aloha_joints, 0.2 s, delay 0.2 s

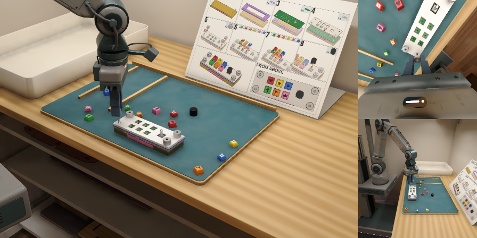R joints -5 8 -32 121 5 52 -164, 405 -158 856, -1 0 -100, -72 -69 1, 17. Torso joints 345. Camera -167 -991 1428, 58 63 -52, 73 -68 0
[-0.085, 0.144, -0.553, 2.119, 0.092, 0.912, -2.858, 0.15, 0.345]

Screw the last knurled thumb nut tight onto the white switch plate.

[-0.080, 0.159, -0.552, 2.122, 0.103, 0.897, -2.859, 0.12, 0.345]
